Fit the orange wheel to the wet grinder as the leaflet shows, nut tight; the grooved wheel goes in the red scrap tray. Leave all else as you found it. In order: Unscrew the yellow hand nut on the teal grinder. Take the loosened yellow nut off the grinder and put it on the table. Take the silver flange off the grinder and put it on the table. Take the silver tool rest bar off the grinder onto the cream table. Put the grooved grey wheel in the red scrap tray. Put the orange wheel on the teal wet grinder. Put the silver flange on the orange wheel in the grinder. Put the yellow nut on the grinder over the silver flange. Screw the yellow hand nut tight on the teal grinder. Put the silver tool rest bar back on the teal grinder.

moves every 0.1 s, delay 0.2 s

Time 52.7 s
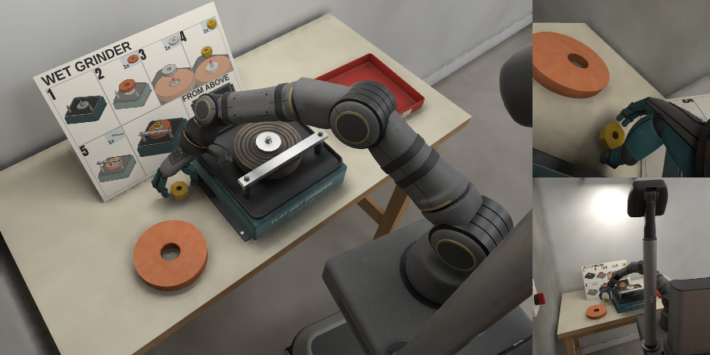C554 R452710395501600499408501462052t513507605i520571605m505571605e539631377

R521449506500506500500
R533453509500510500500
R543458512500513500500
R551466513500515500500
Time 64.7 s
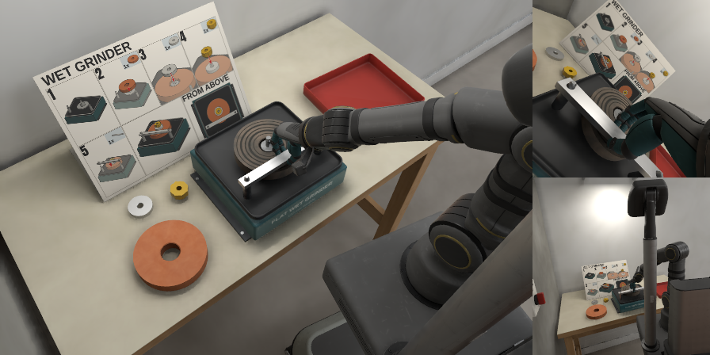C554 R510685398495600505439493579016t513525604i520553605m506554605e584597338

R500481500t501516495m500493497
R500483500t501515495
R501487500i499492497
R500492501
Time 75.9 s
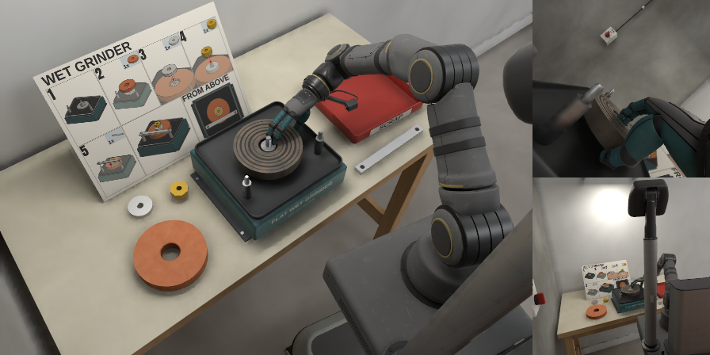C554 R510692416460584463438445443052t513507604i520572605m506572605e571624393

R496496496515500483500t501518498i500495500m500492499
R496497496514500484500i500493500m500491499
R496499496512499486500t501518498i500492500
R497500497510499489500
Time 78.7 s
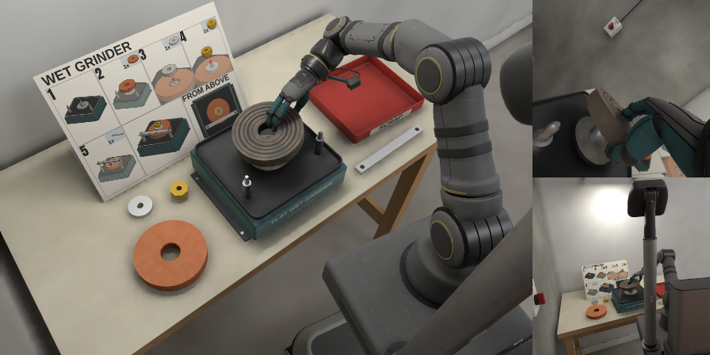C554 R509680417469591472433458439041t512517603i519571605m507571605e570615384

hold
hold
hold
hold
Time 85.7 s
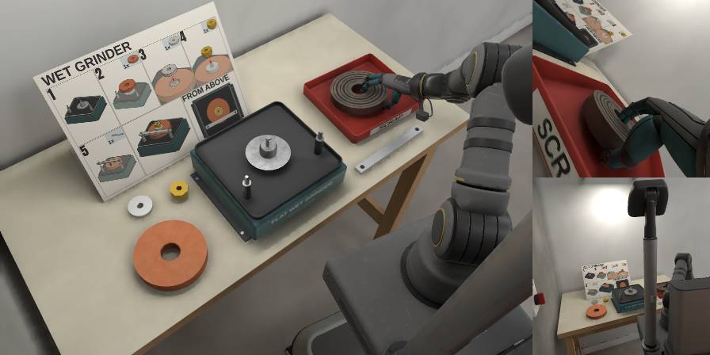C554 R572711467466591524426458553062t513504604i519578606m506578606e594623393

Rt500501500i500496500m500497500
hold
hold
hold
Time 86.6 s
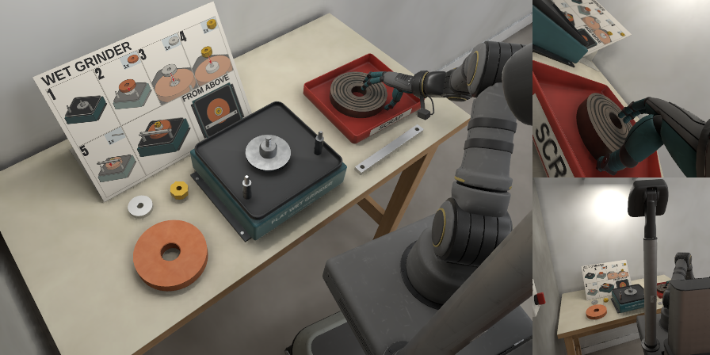C554 R573709467467591524426459554067t512500604i520579605m506579605e593622392

R477472489496499494500
R464473482493499491500
R454476476492498488500
R447479471491498487500
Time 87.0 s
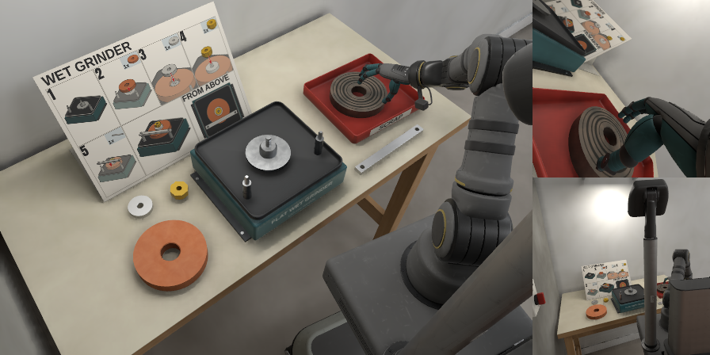C554 R567701464471593521424464554067t512500604i520579605m506579605e590616387

R445481468491499487500
R444481467491500488500
R444482466491500488500
R445482464492500489500
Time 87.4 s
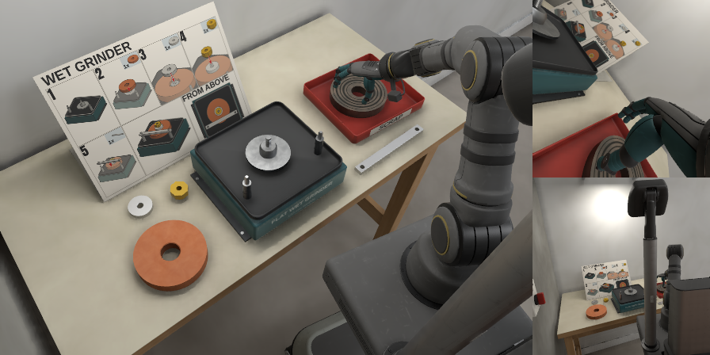C554 R550694454485598510419482556067t512500604i520579605m506579605e582607375

R446482463493501490500
R447482461494502492500
R448482460494503492500
R449482459494504493500
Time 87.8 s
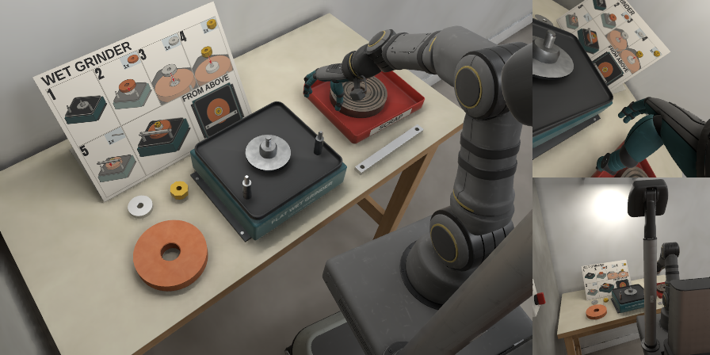C554 R531688441499600501418498557067t512500604i520579605m506579605e576602364

R450482458495504494500
R452483457496505496500
R453485455497505497500
R454488453498506498500
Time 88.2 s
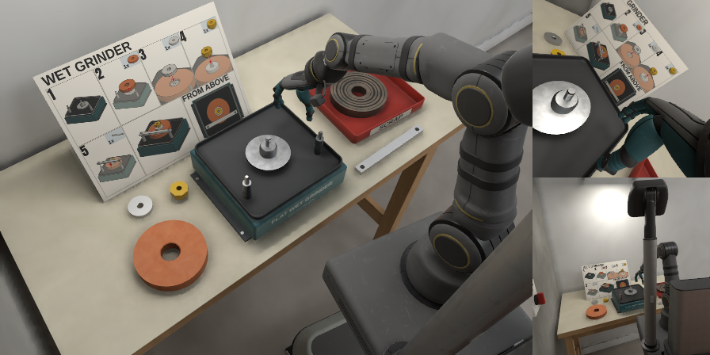C554 R514681426507600495421508560067t512500604i520579605m506579605e573600356

R455491452498507498500
R456493451499508499500
R457496450500509501500
R458499448501509502500
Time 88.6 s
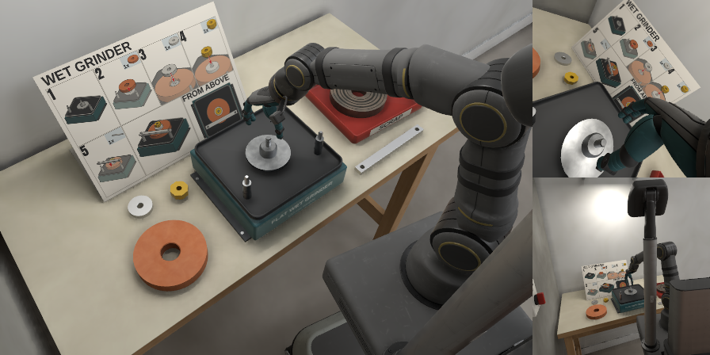C554 R498677409509599492425512565067t512500604i520579605m506579605e571599351

R460503447502509503500
R463509448503510503500
R465515448504510504500
R467522449505511504500
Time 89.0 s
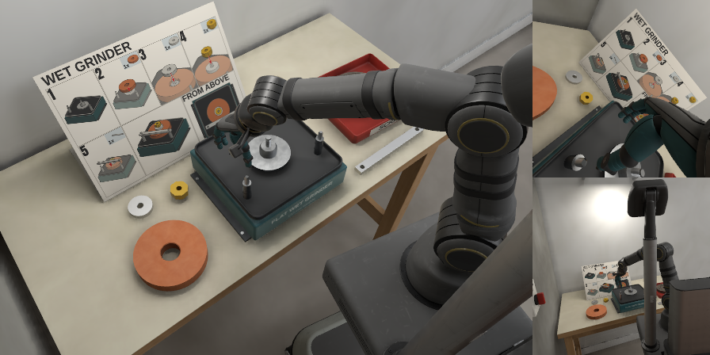C554 R483678391507600493432510573067t512500604i520579605m506579605e567600348

R469527449506511505500
R470531449506511506500
R471532448507511506500e464518473
R473533448508511506500
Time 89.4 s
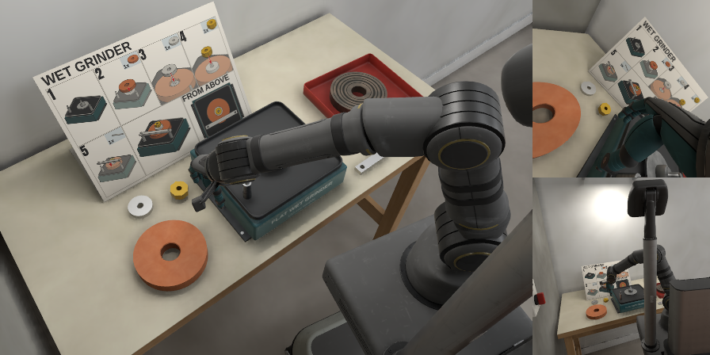C554 R471685373502600499442502581067t512500604i520579605m506579605e559602344

R474532449509511506500
R478529454509511506500
R482526460508510505500
R487520470507507504500
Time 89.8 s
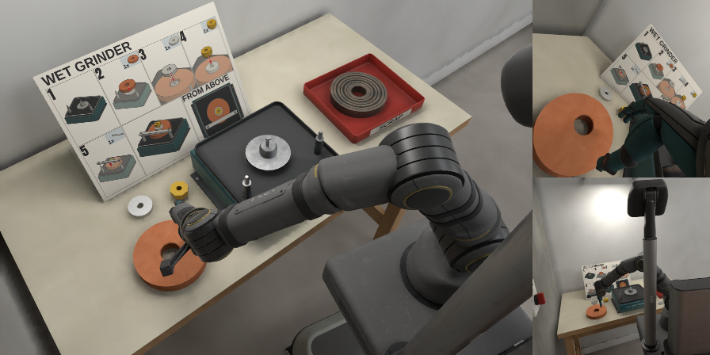C554 R461697355496600508453491588067t512500604i520579605m506579605e546609334

R492514480504505502500
R496507490502502501500
hold
hold
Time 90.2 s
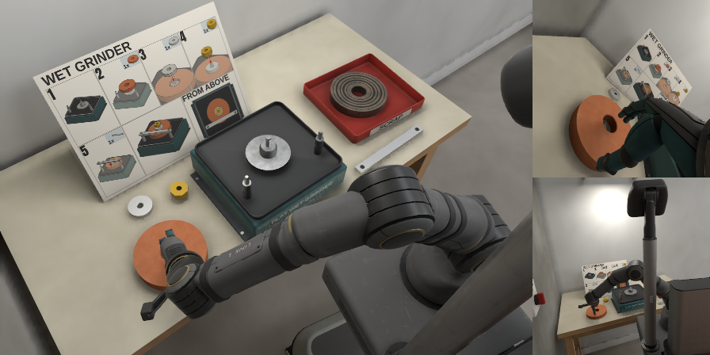C554 R457704345493598516462482591067t512500604i520579605m506579605e538618326

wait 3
R500499502
R500499503
hold
hold
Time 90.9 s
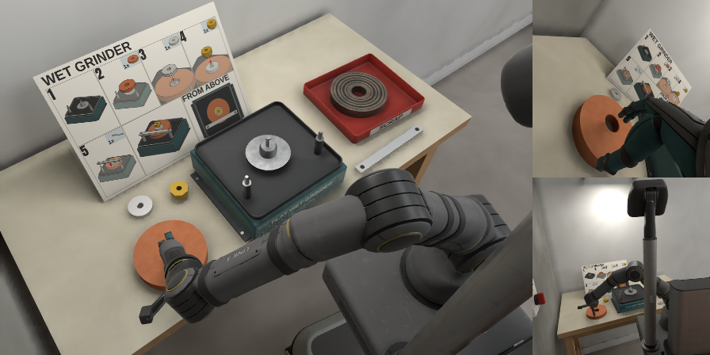C554 R457704344493598517462482591067t512500604i520579605m506579605e537619325

hold
R501502501
R500506501
R500512502
R500517502
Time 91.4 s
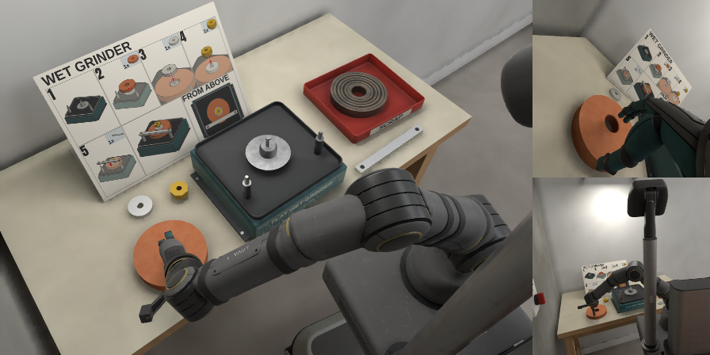C554 R457704345493598517462482591067t512500604i520579605m506579605e537619325

R501520502
R501520501
R500515501
R500510501t500504500i500497500m500497500
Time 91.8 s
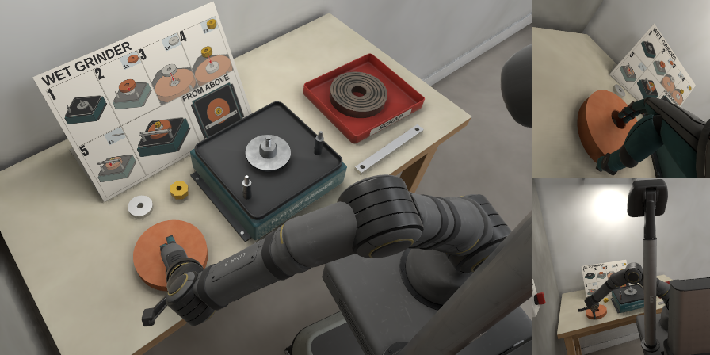C554 R456710345493598517462482591067t512500604i520579605m506579605e535622324

R501506501t500506500i500495500m500495500
R501503501t500506500i500495500m500495500
Rt500506500i500495500m500495500
Rt500506500i500495500m500495500
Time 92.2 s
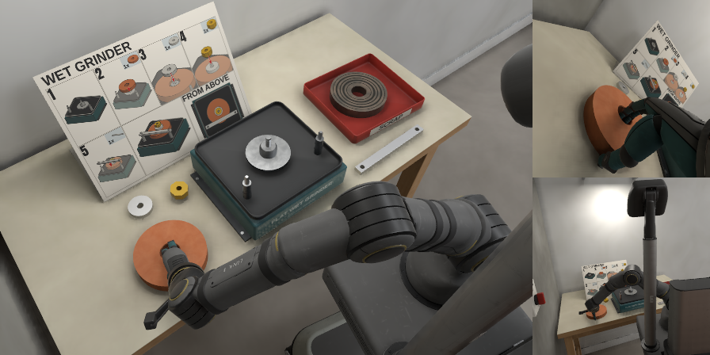C554 R456714345493598517462482591059t513504604i520575605m505575605e534624324

Rt500501500i500495500m500495500
Rt501509500m500497500
Rt502525496i499489499m500490498
Rt503540490i499482498m499482496
Rt504542487i499479497m499480495
Rt504543486i499477496m499478494
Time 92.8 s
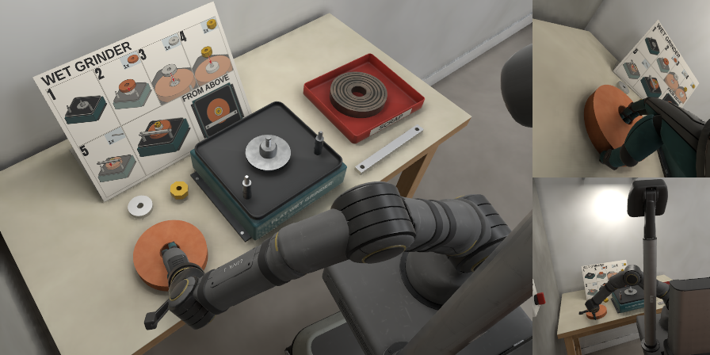C554 R456714345493598517462482591051t513508604i520571605m506572605e534624324

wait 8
R500497501
R500493501
R500487501
R500481501
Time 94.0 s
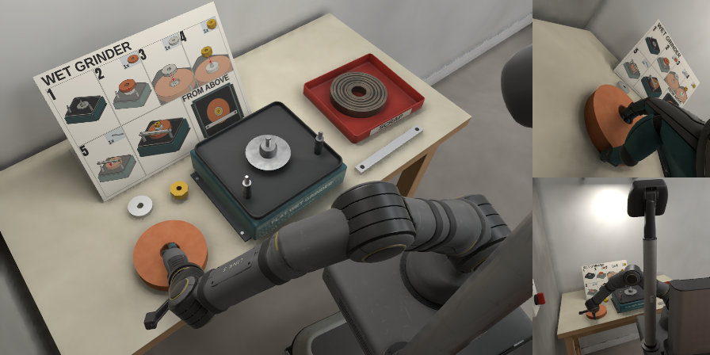C554 R456714345493598516462483591049t512509605i519570605m506571605e534624324

R501477501
R501473501
R501477500
R501482500
